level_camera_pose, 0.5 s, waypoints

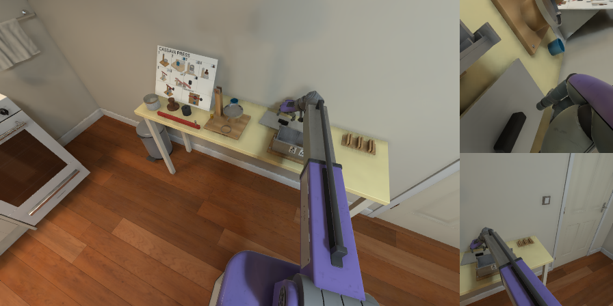R 315 754 826, 17 94 29, -87 0 50, 43, tips 15 5 122, 15 90 122, 7 37 87, -8 31 78, -18 32 70. Base. Head 16 53. Camera 817, 0 80 60, 100 0 0
R579689456517594529413500550043t500500500i500500500m500500500r500500500l500500500 B500500500 E500500

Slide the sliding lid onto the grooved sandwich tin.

R579697456517594530413500550036t500505500i500496501l501500501
